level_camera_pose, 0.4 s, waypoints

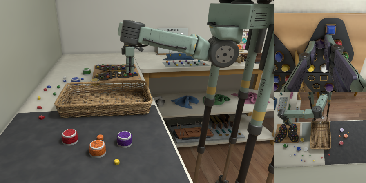R -45 401 1255, 0 100 0, 13 0 -99, 16. Base. Camera 437, 0 40 92, 100 0 0
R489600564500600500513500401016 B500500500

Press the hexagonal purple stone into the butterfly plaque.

R489601564500600500513500401031
